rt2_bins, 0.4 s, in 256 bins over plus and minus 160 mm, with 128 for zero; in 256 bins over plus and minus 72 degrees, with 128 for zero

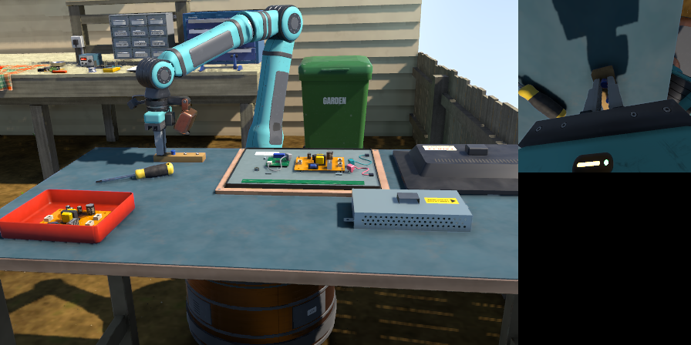R 359 -230 883, 0 -3 -100, -100 2 0, 12. Base. Camera 1706 240 1296, -93 -12 -33, -12 99 -4

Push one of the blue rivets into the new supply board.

0 129 130 154 128 128 128 255 128 128 128
